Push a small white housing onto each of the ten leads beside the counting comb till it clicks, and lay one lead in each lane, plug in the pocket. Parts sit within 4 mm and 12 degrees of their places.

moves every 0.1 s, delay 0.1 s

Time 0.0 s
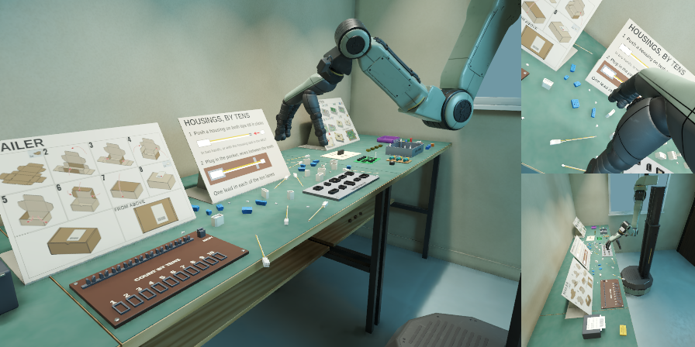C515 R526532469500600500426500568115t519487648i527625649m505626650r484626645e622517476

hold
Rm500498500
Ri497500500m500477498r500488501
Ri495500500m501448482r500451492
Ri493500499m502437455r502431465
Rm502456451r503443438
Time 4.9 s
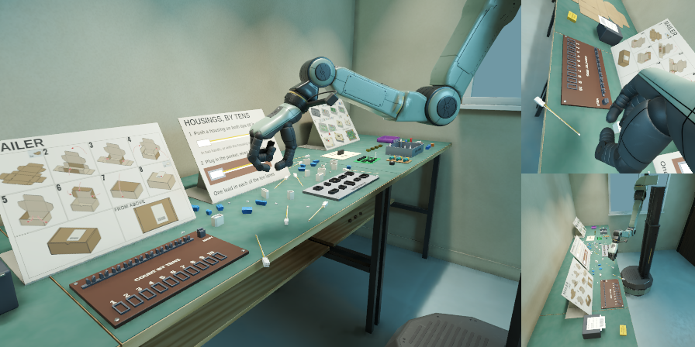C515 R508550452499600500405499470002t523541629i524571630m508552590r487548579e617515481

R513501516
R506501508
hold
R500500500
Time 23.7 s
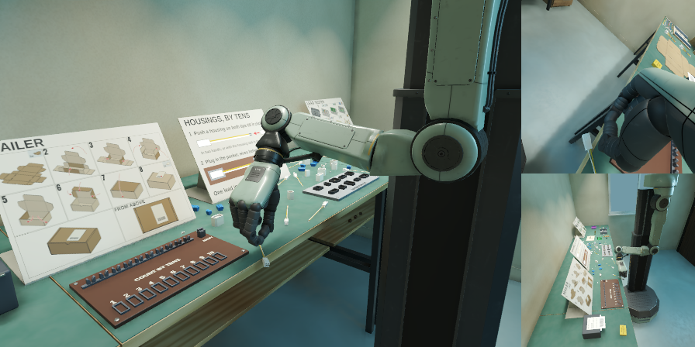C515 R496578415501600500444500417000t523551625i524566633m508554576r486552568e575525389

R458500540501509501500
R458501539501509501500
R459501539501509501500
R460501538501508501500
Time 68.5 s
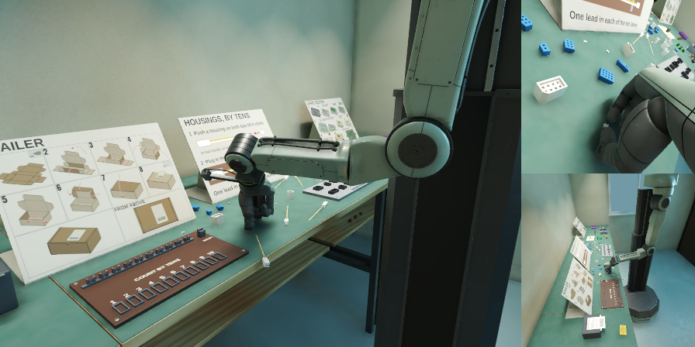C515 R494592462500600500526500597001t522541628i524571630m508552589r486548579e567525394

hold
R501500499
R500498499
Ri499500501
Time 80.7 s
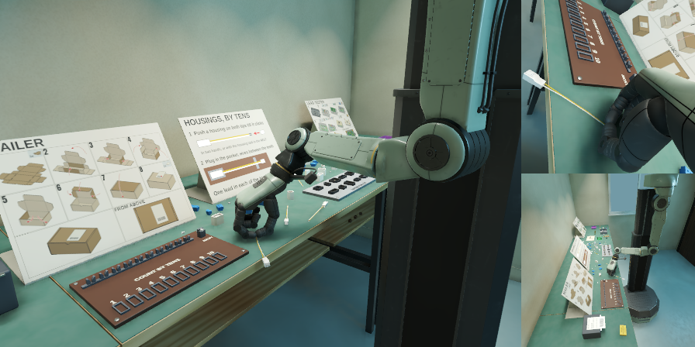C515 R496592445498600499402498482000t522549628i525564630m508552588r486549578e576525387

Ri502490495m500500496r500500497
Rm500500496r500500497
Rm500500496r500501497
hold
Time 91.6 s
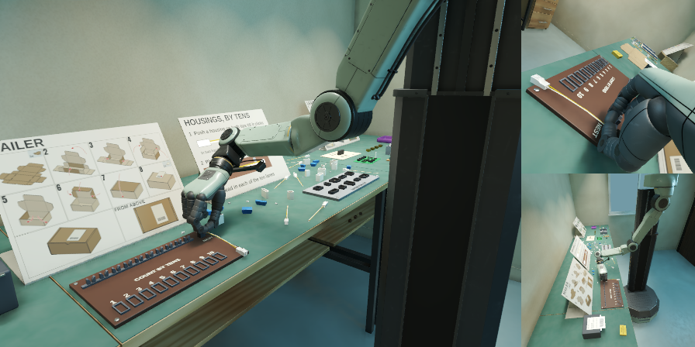C515 R464586441490597477447475419000t523550628i525564630m508554576r486552567e540514424

R496500503
Rt499508496i501493496
Rt498505497i500495497m500500501r500499501
Rt498502499i500498499m500499503r500499503
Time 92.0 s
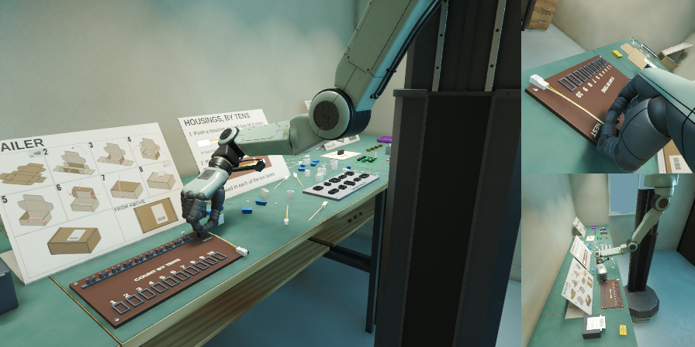C515 R464586441490597477447475419000t524550628i525564630m508554576r486552567e540513424

Rm500499505r500498504
R499500500
Rt498504498i501496498m500500503r500499502
Rt498503498r500500502
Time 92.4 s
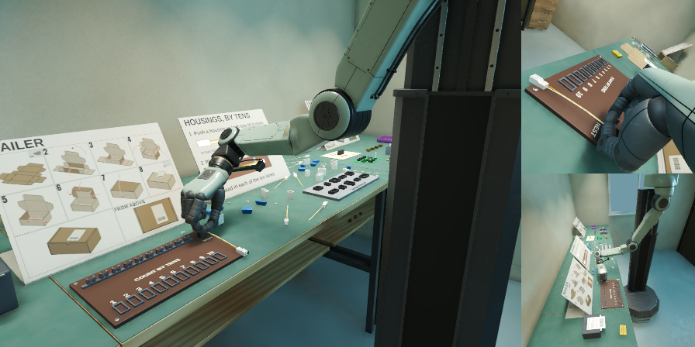C515 R464586441490597477447476419000t524550628i525564630m508553580r486550571e540514424

Rm500500502
R500500500
hold
Rt498504498
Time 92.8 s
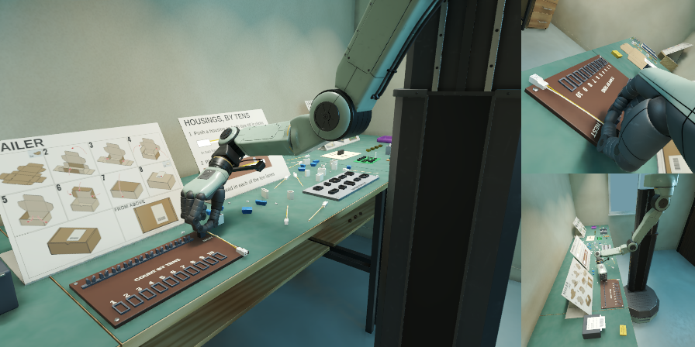C515 R464586441490597477447476419000t523550628i525564630m508553583r486550573e540514424

Rt499504497i501495497m500500499r500500499
R500500500t499505497m500500498
hold
Rt499505496m500500498r500501499
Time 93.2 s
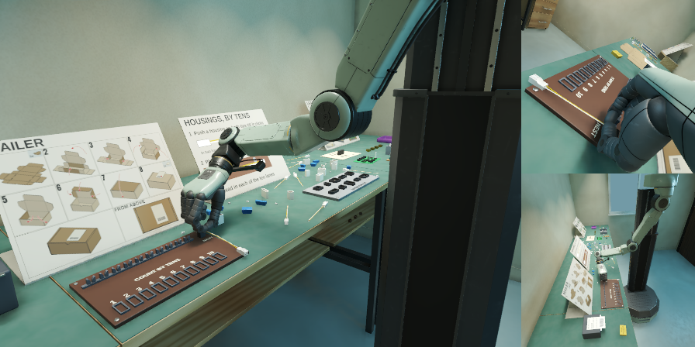C515 R464586441490597477447476419000t523550628i526564630m508553582r486550572e540514424

hold
Ri501495497r500501498
Rt500502498i501498499r500500499
Rt500498500i500502500m500500501r500499501
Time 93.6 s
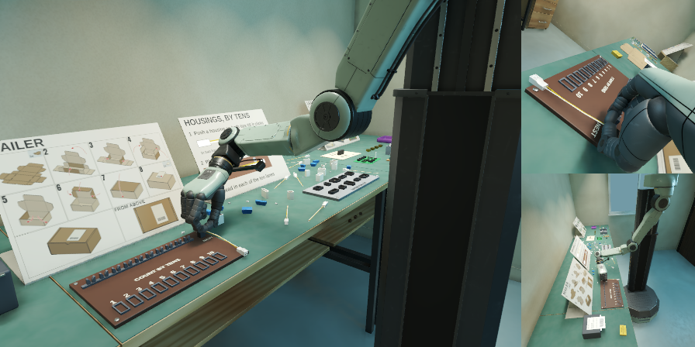C515 R464586441490597477447476419000t523549628i526564630m508553580r486551571e540514424

Rt500497500i500504501
Rt500496500i500504501
Ri500503500
hold
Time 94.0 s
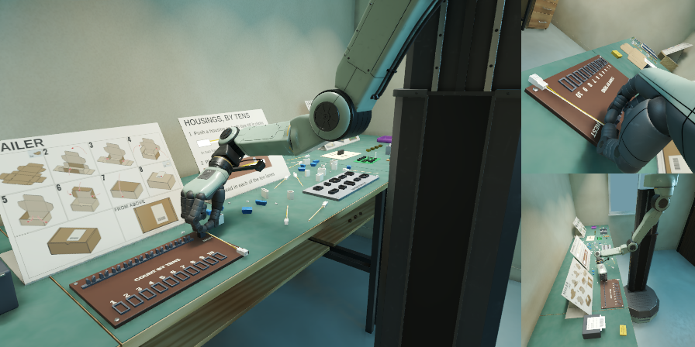C515 R464586441490597477447476419000t523547627i526567630m508553581r486550572e540514424

Rt500497501i499503500m500500502r500500501
Rm500500505r500499504
R501500499502500503500m500500505r500499505
R503502498507501509500i499500500m500500505r500499505
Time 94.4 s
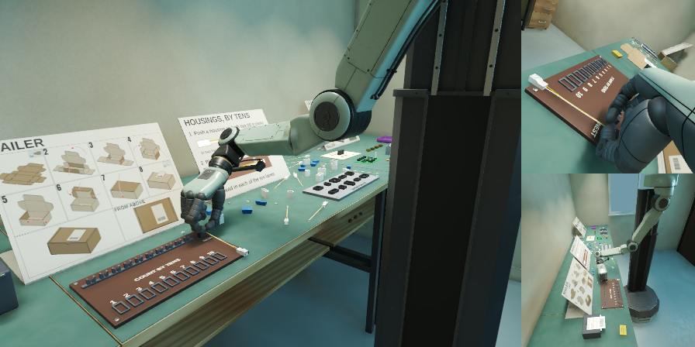C515 R464586441490597477447476419000t523544628i525570630m508553583r486549574e540514424

R504502498508501510500t499500500
Rm500500502r500500502
R500500500501500502500m500500502
Rr500500501
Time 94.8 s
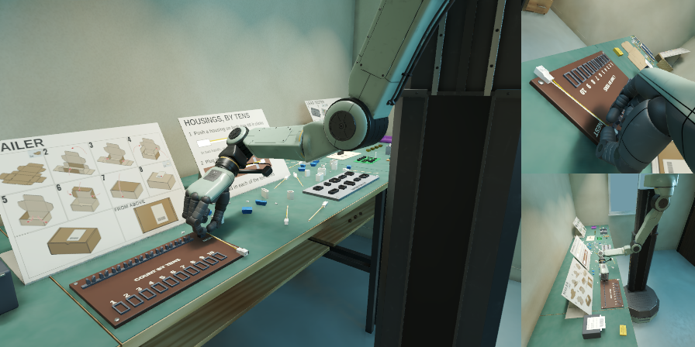C515 R465586441480597486449477417000t522543628i524570630m508552588r486548579e546518418

hold
R500499499
Rt500503500i500498500
Rt500504500i500496500
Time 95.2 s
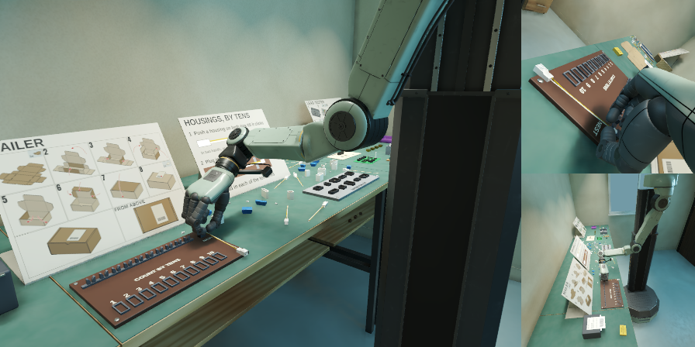C515 R464586441479597486449477417000t522543628i524570630m508552590r486548579e547518418

Rt500504500
Rt500504500i500496500
Rt500503500i500496500
Rt500499500i500500499
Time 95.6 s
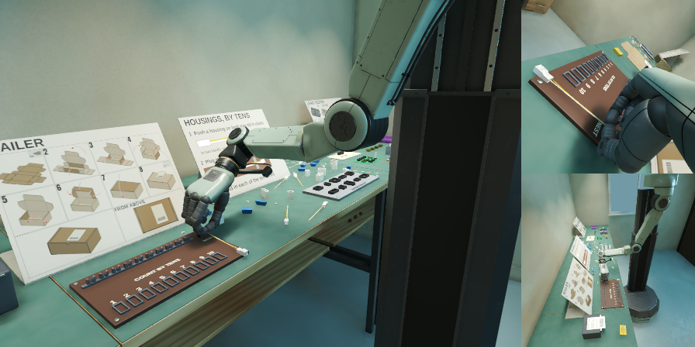C515 R464586441479597486449477417000t522548628i525566630m508552590r486548580e547518418

Rt501503498i501496498m500500498r500500499
Rt501508496i501492496m500499496r500500496
Rt502511494i502490494
Ri502490495m500500496r500500496
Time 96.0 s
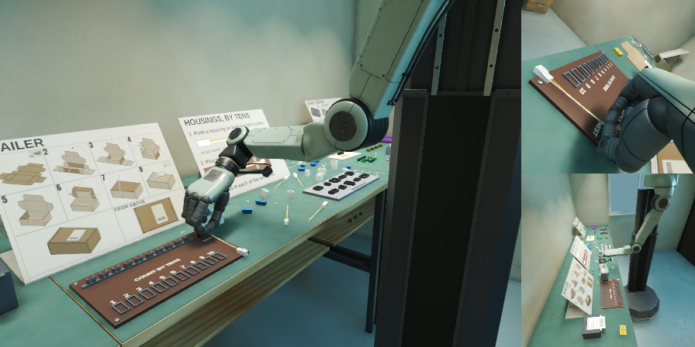C515 R464586441479597486449477417000t522549628i525564630m508552587r486548578e547518418

Rm500500496r500500497
Rm500500496r500500497
Rt502511494m500500496r500501497
hold
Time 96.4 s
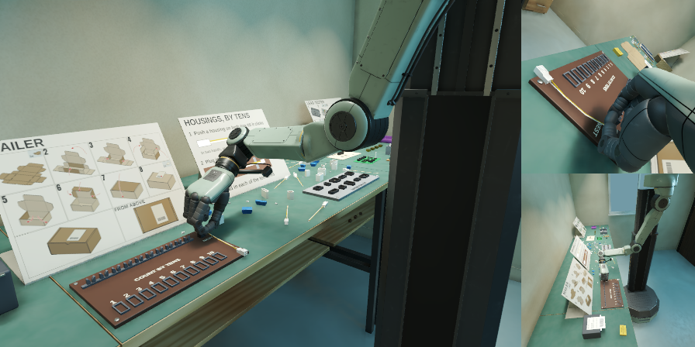C515 R464586441479597486449477417000t522549628i525563630m508552582r486548573e547518418

Rm500500496r500501497
hold
Rm500501497r500501497
R499500500500500499500
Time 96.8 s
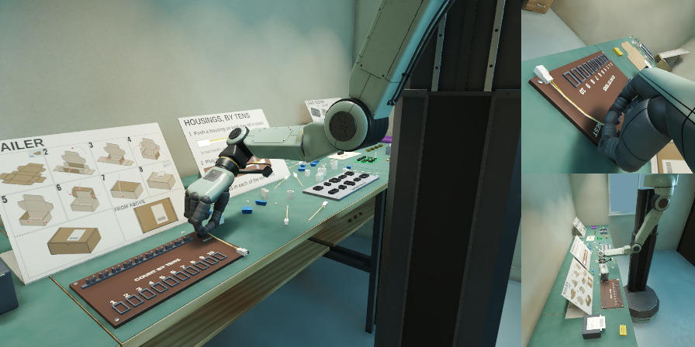C515 R464586441479597486449477417000t522549628i525563630m508552578r486550570e547518418

R498499501498500497500
R497499502497500496500m500501499r500501499
R496499503497500496500
R496499503497500497500
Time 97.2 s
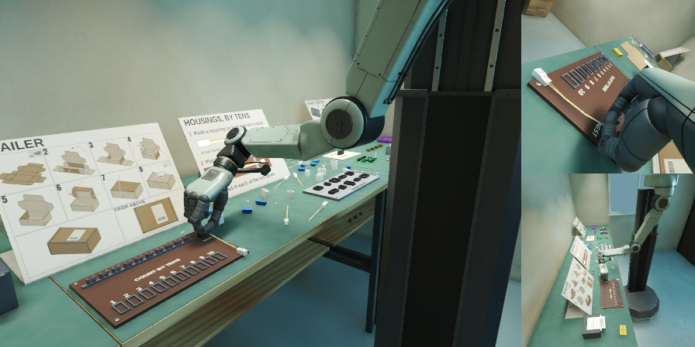C515 R464586441482597484448477418000t522549628i525563630m508553576r486551568e545517419

R497499503
R497499503500501499500
hold
hold
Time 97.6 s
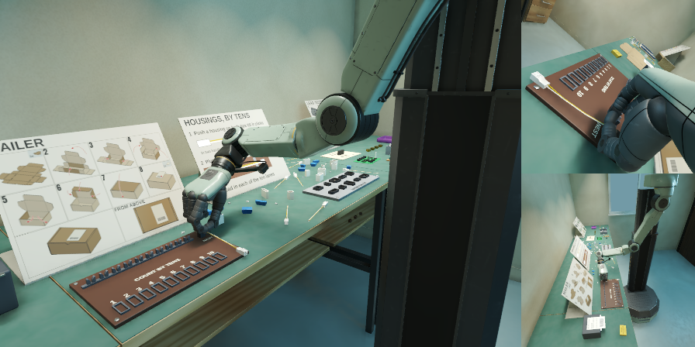C515 R464586441486597480447476419000t523549628i525563630m508554575r486551567e543516421

hold
R497500503
hold
R496500504
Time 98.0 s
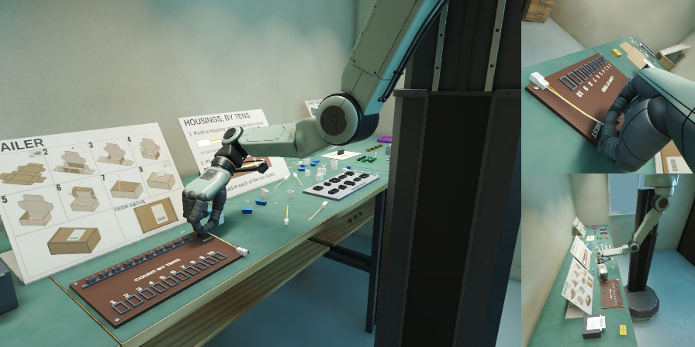C515 R464586441486597481447476419000t523549628i525563630m508554575r486551567e543516421

hold
hold
hold
R496500504
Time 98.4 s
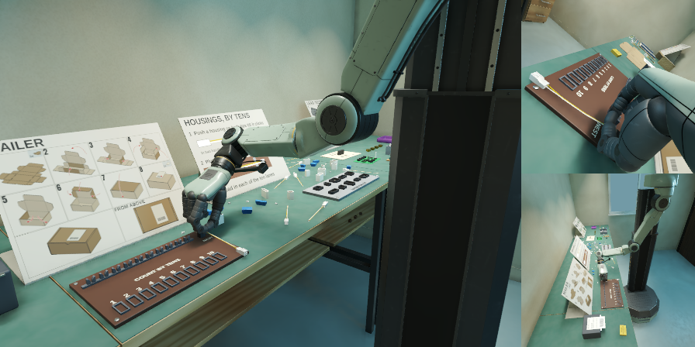C515 R464586441486597481447476419000t523549628i525563630m508554575r486551567e543515421

hold
hold
hold
R495500505
hold
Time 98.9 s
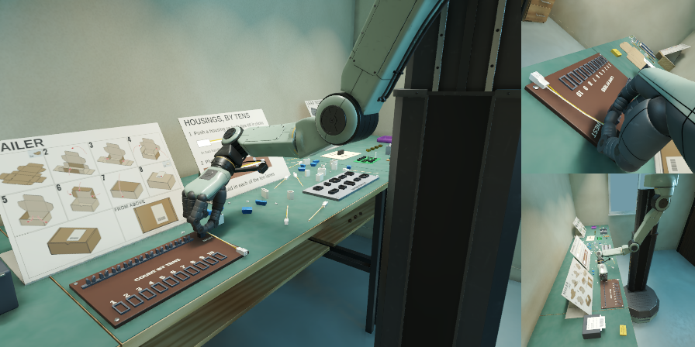C515 R464586441486597481447476419000t523549628i525563630m508554575r486551567e543515421

hold
R498500502
R500500500500500500500
R500501500497502497500
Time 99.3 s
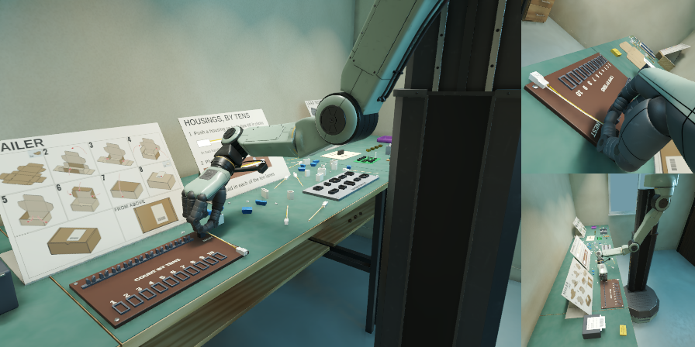C515 R464586441486597481447476419000t524549628i525563630m508554575r486551567e543516421

R500501501495503495500
R500501501495504494500
R500501501495504494500
R500500500497503496500
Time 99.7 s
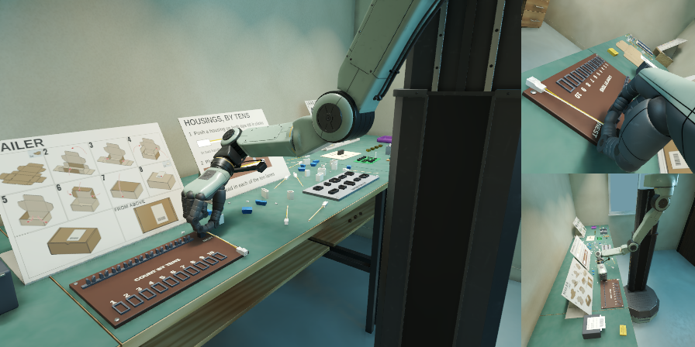C515 R464586441491597476442475423000t523549628i525563630m508554575r486551567e541514423

R500500500t500510494i502490494
hold
hold
hold
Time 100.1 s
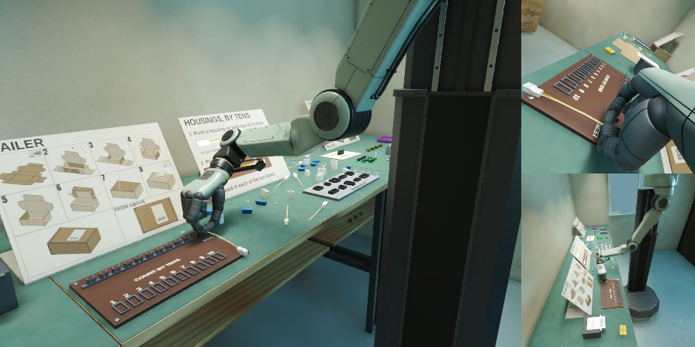C515 R464586441494596473439475425000t524549628i527563630m508554575r486551567e540514424

hold
hold
R499500501
R497500502
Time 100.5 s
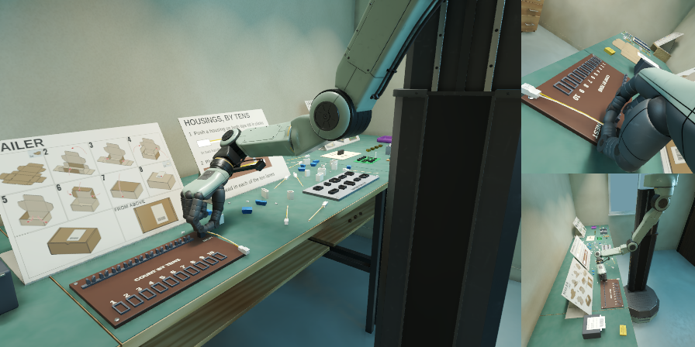C515 R464586441493596473439475425000t523549628i527563630m508554575r486551567e540514424

R496500502
R496500503
hold
hold
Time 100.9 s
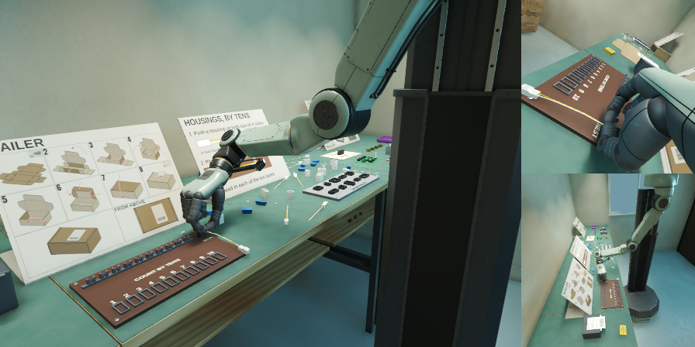C515 R464586441494596473439475425000t524549628i527563630m508554575r486551567e540513425

R498500501
R500500500
hold
R500500500
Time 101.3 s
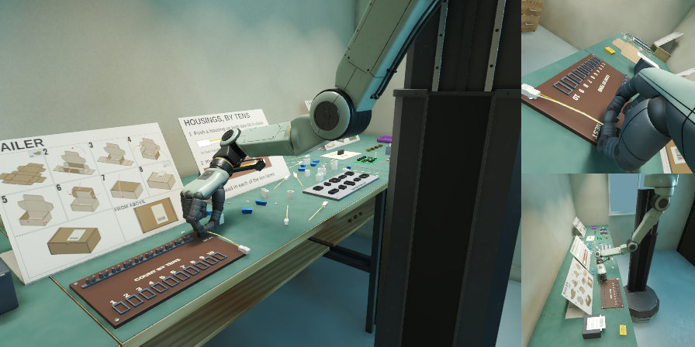C515 R464586441493596473439475425000t524549628i527563630m508554575r486551567e540514424

R500500500500502501500
R500500500500504502500
R501500499501505502500
R500500499501505501500
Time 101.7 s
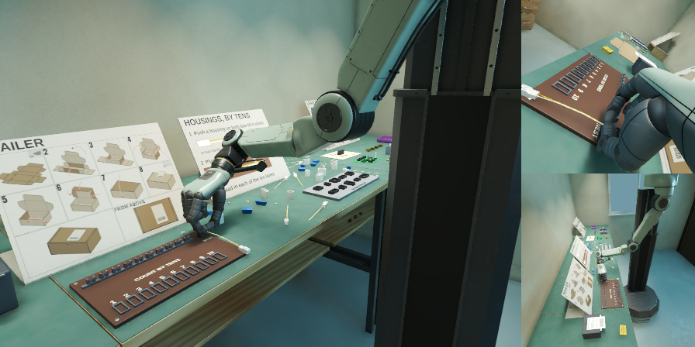C515 R464586441492596474438474426000t524549628i527563630m508554575r486551567e542515423

hold
R500500500
hold
hold
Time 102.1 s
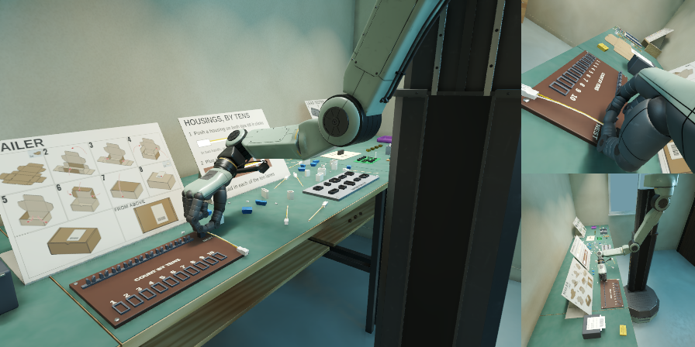C515 R464586441489596475434474429000t523549628i527563630m508554575r486551567e544516421

hold
hold
R499500501
R498500503
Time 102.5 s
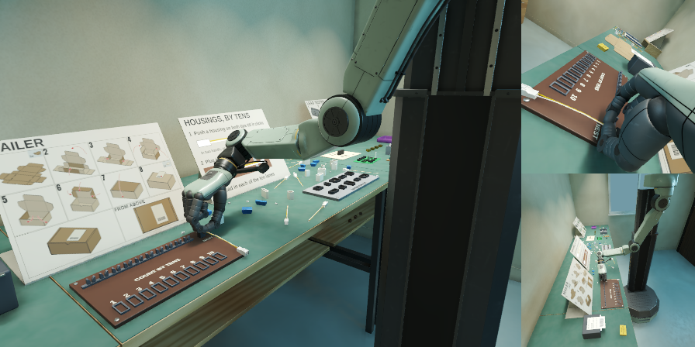C515 R464586441489596475434474429000t523549628i527563630m508554575r486551567e544516421

R497500503
R495500504
hold
hold
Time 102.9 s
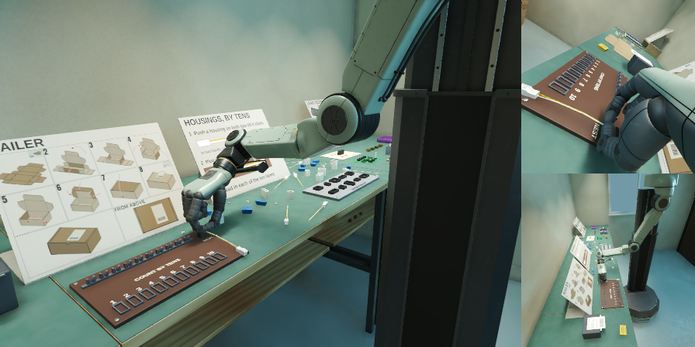C515 R464586441489596475434474429000t524549628i527563630m508554575r486551567e543516422

hold
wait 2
R498500502500500501500
R500500500
R501500499500500501500
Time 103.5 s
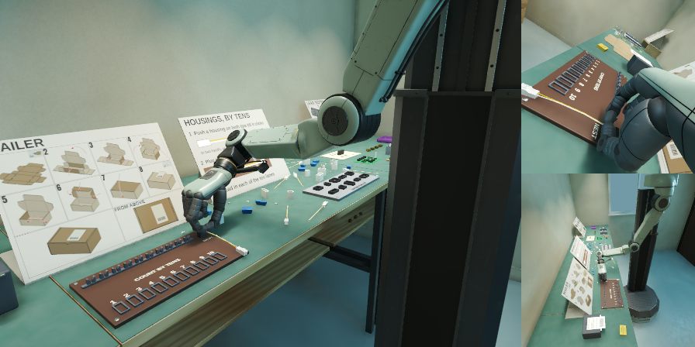C515 R464586441489596475434474429000t524549628i527563630m508554575r486551567e544516421

R502497499
R502489499
R499480498
R490477490
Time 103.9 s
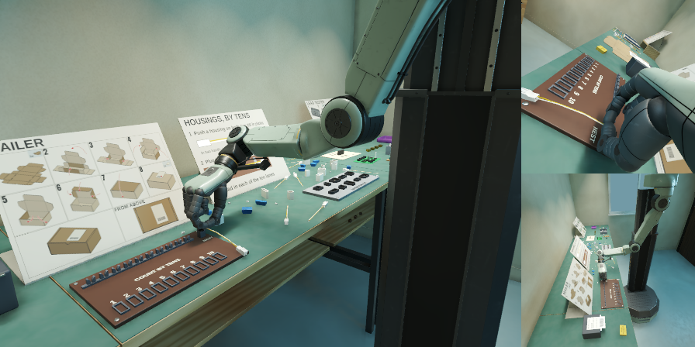C515 R464582441488596475434473429000t524549628i527563630m508554575r486551567e545517420

R480479480
R471488472
R465497466
R463501464
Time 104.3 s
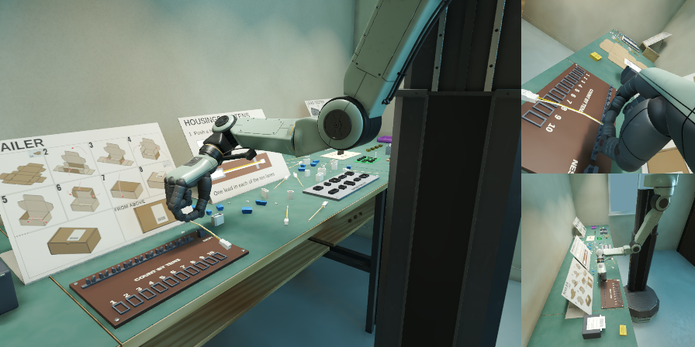C515 R454575432488596475435474429000t524549628i527563630m508554575r486551567e543517417

R462501464
R462501464
R463501464
R462501463
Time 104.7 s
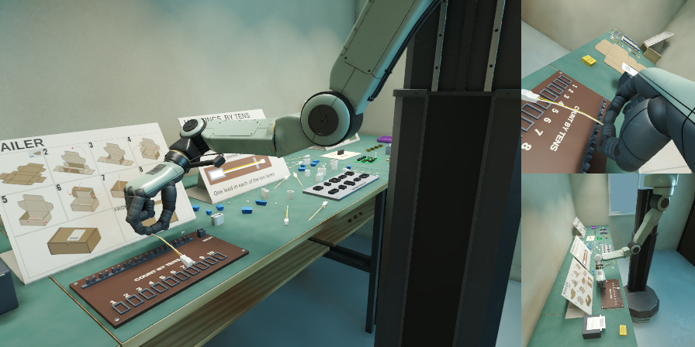C515 R437576416489596475435474429000t523549628i527563630m508554575r486551567e534514414

R463501464
R465501466
R469502470
R478506479
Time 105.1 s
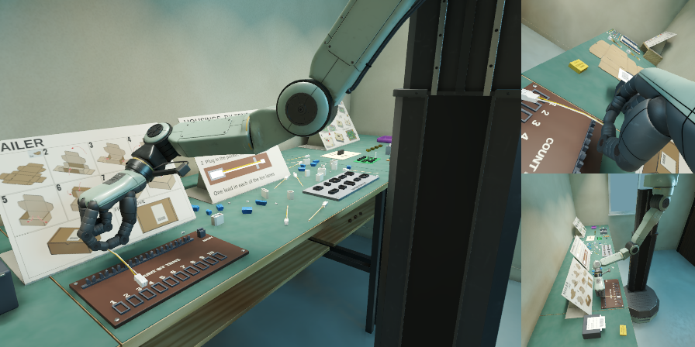C515 R420576401489596475435474429000t523549628i527563630m508554575r486551567e522509411

R488510489
R495507496
R499502499
hold
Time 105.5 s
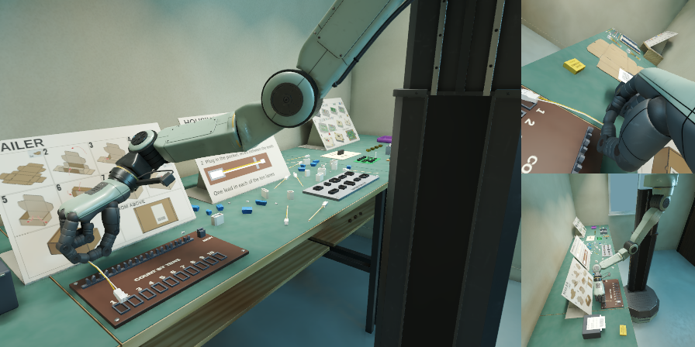C515 R415579397488596475435473429000t523549628i527563630m508554575r486551567e515505410

hold
R499504499500499501500
R499508497500498501500
R499509498
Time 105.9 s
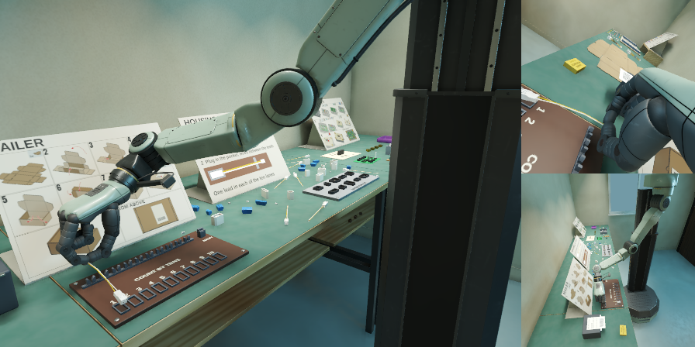C515 R415580396488596475436473429000t523549628i527563630m508554575r486551567e514504410

R501509499501500501500
R501508499501501501500
R501506499501503501500
R500504499
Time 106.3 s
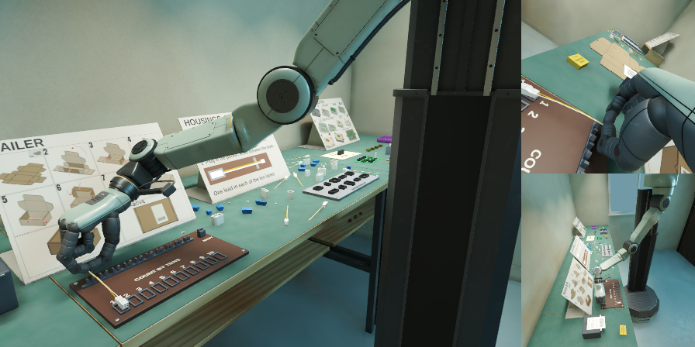C515 R415584396487596476435473429000t523549628i527563630m508554575r486551567e513503410

R501503499
R501502499
R503503499500499500500
R503501499
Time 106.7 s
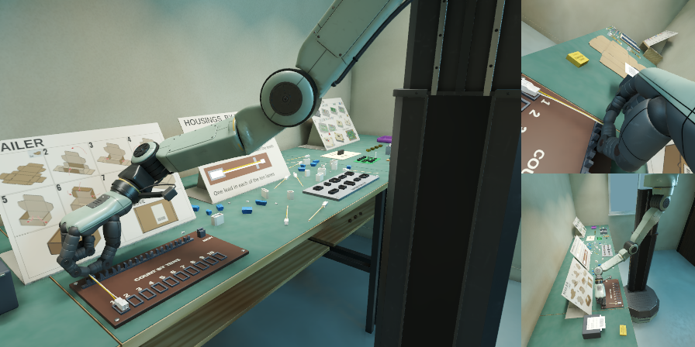C515 R415586395486596476435473429000t523549628i527563630m508554575r486551567e514504410

R501500499500499500500
R500500500
hold
R500499500
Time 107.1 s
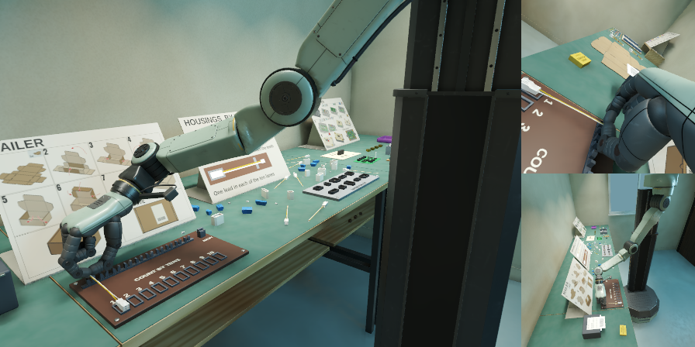C515 R416586395486596476436473428000t523549628i527563630m508554575r486551567e514504410

R499495501499500499500
R498490502
R497487502499501499500
R498490501499501498500
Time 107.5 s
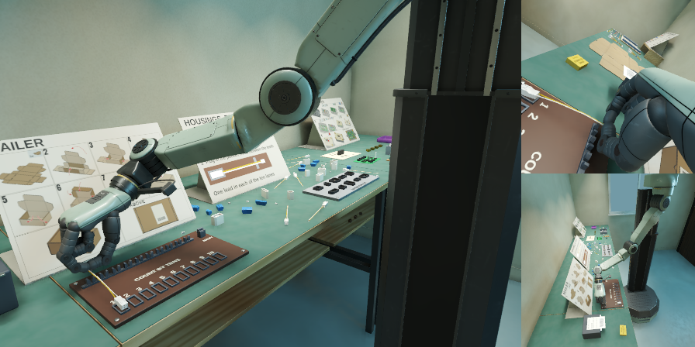C515 R415583396487596475435473429000t523549628i527563630m508554575r486551567e514504410

R499499501500500500500
R500508500501499502500
R501510499501500501500
R501507499501502501500
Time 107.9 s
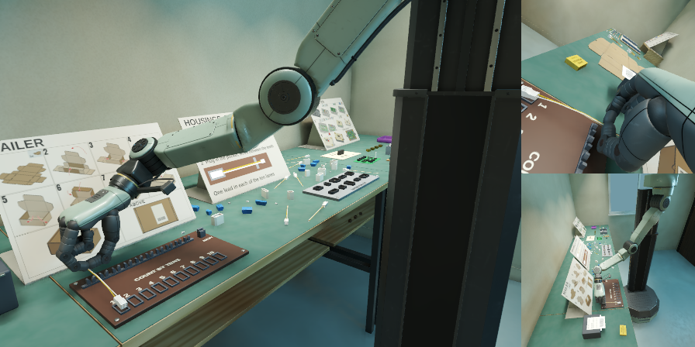C515 R415583396487596475435473429000t523549628i527563630m508554575r486551567e514504410

R501504499501503501500
R501503499
R501501499500499500500
R503502498
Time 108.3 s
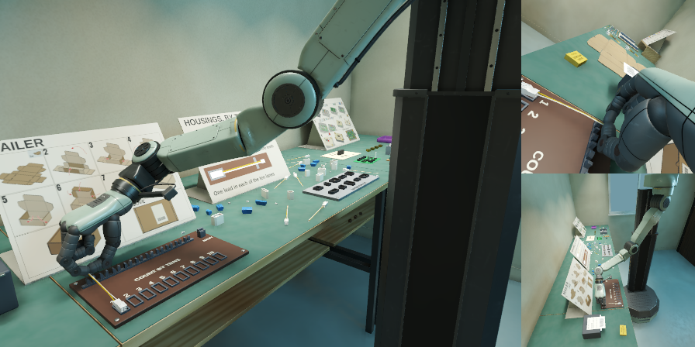C515 R415585395485596477434473430000t523549628i527563630m508554575r486551567e515505409

R502501499500499500500
hold
Rt501511494
R500500500
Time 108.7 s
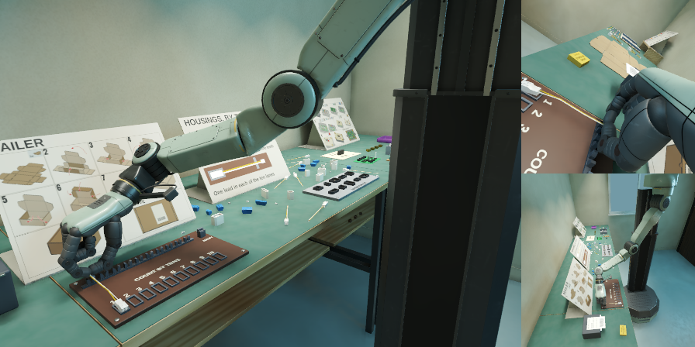C515 R416586395486596477435473429000t523549628i527563630m508554575r486551567e515505409

hold
hold
hold
hold
